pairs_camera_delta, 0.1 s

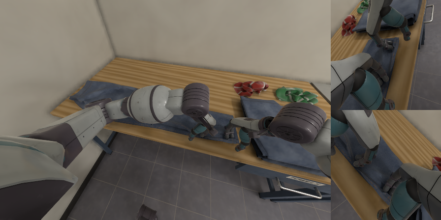R 317 146 514, 2 81 59, -9 -59 81, 50, tips 21 23 153, 30 93 154, 6 93 154. L 152 121 532, -22 72 66, -84 21 -51, 51, tips 22 -22 153, 30 -94 155, 6 -93 154. Base. Head 25 50. Camera 1319, 0 -64 -77

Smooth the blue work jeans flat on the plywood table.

R: position x=+0 y=+3 z=+2 rotation rx=-0.6 ry=+0.0 rz=+0.0 grip=+3 thumb thumb_x=+0 thumb_y=+0 thumb_z=+0 index index_x=+0 index_y=+4 index_z=+1 middle middle_x=+0 middle_y=+1 middle_z=+1 | L: position x=+0 y=+0 z=+1 rotation rx=-0.1 ry=-0.2 rz=+0.1 grip=-1 thumb thumb_x=+0 thumb_y=+0 thumb_z=-1 index index_x=-1 index_y=+1 index_z=-1 middle middle_x=+0 middle_y=+0 middle_z=+0 | base forward=+0 left=+0 turn_left=+0.0
